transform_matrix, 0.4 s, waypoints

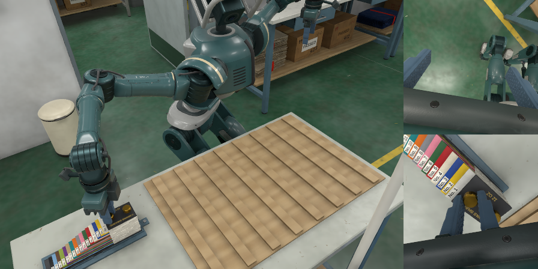R 31 -694 900, -2 -1 -100, -43 90 0, 21. L 273 359 1014, 1 1 -100, 1 -100 -1, 110. Base. Camera 518 -1000 1570, -40 66 -63, 88 47 -6
right matrix: -0.904 -0.427 -0.020 0.031 -0.427 0.904 -0.009 -0.694 0.022 0.000 -1.000 0.900; gripper: 0.021
left matrix: 1.000 0.008 0.005 0.273 0.008 -1.000 0.007 0.359 0.005 -0.007 -1.000 1.014; gripper: 0.110
base: 0.000 0.000 0.000

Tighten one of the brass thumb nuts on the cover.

right matrix: -0.866 0.499 -0.018 0.031 0.499 0.866 -0.008 -0.694 0.012 -0.016 -1.000 0.901; gripper: 0.000
